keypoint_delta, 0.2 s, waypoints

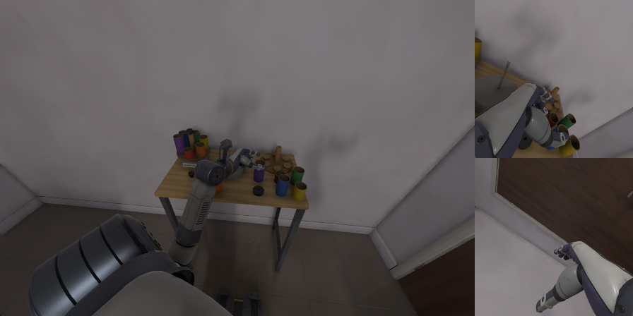R 502 176 123, 22 -11 97, 97 -5 -22, 96, tips 15 -12 123, 21 106 124, 4 106 125, -13 107 122, -28 104 102. L 88 381 490, 94 32 12, 13 -2 -99, 47, tips 15 -4 124, 15 -89 125, 6 -44 74, -10 -40 66, -22 -39 59. Head 41 37. Camera 588, 0 60 80, 100 0 0

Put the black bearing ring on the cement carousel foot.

R500500500 L505505491495524518477527524t500500500i500500500m500500499r500501500l500500500
